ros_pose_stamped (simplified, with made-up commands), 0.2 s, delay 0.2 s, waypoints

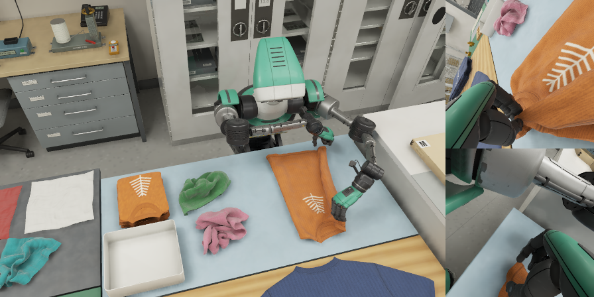R 310 206 849, -11 -1 -99, -10 99 0, 20, tips 15 22 125, 15 71 125, 7 43 74, -10 40 66, -22 39 60. L 722 125 865, 29 2 -96, -6 100 0, 0, tips 10 -49 120, 18 -58 125, 2 -58 126, -12 -51 121, -28 -53 109. Base. Camera 1444 -477 2077, -69 13 -71, 19 98 -1
right_pose: {position: {x: 0.3096, y: 0.2056, z: 0.8489}, orientation: {x: 0.050, y: -0.997, z: 0.002, w: 0.054}}
right_gripper: {position: 0.0197}
right_thumb: {thumb_x: 0.0150, thumb_y: 0.0224, thumb_z: 0.1248}
right_index: {index_x: 0.0154, index_y: 0.0710, index_z: 0.1254}
right_middle: {middle_x: 0.0066, middle_y: 0.0434, middle_z: 0.0740}
right_ring: {ring_x: -0.0099, ring_y: 0.0400, ring_z: 0.0663}
right_little: {little_x: -0.0216, little_y: 0.0387, little_z: 0.0597}
left_pose: {position: {x: 0.7218, y: 0.1250, z: 0.8648}, orientation: {x: -0.028, y: 0.989, z: 0.004, w: 0.148}}
left_gripper: {position: 0.0000}
left_thumb: {thumb_x: 0.0097, thumb_y: -0.0490, thumb_z: 0.1201}
left_index: {index_x: 0.0180, index_y: -0.0575, index_z: 0.1253}
left_middle: {middle_x: 0.0025, middle_y: -0.0581, middle_z: 0.1261}
left_ring: {ring_x: -0.0123, ring_y: -0.0508, ring_z: 0.1214}
left_little: {little_x: -0.0279, little_y: -0.0533, little_z: 0.1090}
base: {forward: 0.0000, left: 0.0000, turn_left: 0.000}

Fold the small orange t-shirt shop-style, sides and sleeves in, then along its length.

right_pose: {position: {x: 0.3090, y: 0.2061, z: 0.8575}, orientation: {x: 0.050, y: -0.997, z: 0.002, w: 0.055}}
right_gripper: {position: 0.0207}
right_thumb: {thumb_x: 0.0152, thumb_y: 0.0216, thumb_z: 0.1248}
right_index: {index_x: 0.0153, index_y: 0.0714, index_z: 0.1254}
right_middle: {middle_x: 0.0066, middle_y: 0.0434, middle_z: 0.0736}
right_little: {little_x: -0.0214, little_y: 0.0387, little_z: 0.0598}
left_pose: {position: {x: 0.7216, y: 0.1249, z: 0.8650}, orientation: {x: -0.028, y: 0.989, z: 0.004, w: 0.148}}
left_thumb: {thumb_x: 0.0199, thumb_y: -0.0748, thumb_z: 0.1050}
left_index: {index_x: 0.0197, index_y: -0.0373, index_z: 0.1166}
left_middle: {middle_x: 0.0044, middle_y: -0.0466, middle_z: 0.1202}
left_ring: {ring_x: -0.0123, ring_y: -0.0523, ring_z: 0.1214}
left_little: {little_x: -0.0278, little_y: -0.0547, little_z: 0.1090}
